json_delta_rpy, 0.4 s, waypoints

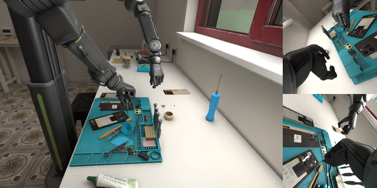R 302 -212 833, 8 -3 -100, 70 72 4, 1, tips 13 30 105, 19 40 105, 5 47 106, -8 35 52, -18 33 47. L 434 -70 846, -6 0 -100, -13 99 1, 14, tips 14 -21 91, 14 -59 92, 5 -37 63, -8 -33 55, -18 -33 50. Base. Camera 324 -808 1180, 6 89 -45, 100 -6 2

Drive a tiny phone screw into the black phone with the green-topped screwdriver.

{"right": {"position": {"x": -1.8, "y": -7.3, "z": -1.0}, "rotation": {"roll": 0.0, "pitch": 0.3, "yaw": 55.3}, "grip": 0.00, "thumb": {"thumb_x": 0.1, "thumb_y": 3.9, "thumb_z": -1.0}, "index": {"index_x": -0.1, "index_y": -0.5, "index_z": 0.0}, "middle": {"middle_x": 0.3, "middle_y": -3.0, "middle_z": -0.8}, "ring": {"ring_x": 0.0, "ring_y": 0.1, "ring_z": -0.1}, "little": {"little_x": 0.1, "little_y": 0.0, "little_z": -0.1}}, "left": {"position": {"x": 0.4, "y": 0.2, "z": -0.2}, "rotation": {"roll": 0.0, "pitch": 0.1, "yaw": 0.0}, "thumb": {"thumb_x": 0.0, "thumb_y": 0.2, "thumb_z": 0.0}, "index": {"index_x": -0.6, "index_y": 0.7, "index_z": 0.2}, "middle": {"middle_x": 0.0, "middle_y": 0.0, "middle_z": 0.1}, "ring": {"ring_x": 0.0, "ring_y": -0.1, "ring_z": -0.5}, "little": {"little_x": 0.3, "little_y": 0.5, "little_z": 0.2}}, "base": {"forward": -0.1, "left": -0.1, "turn_left": 0.0}}
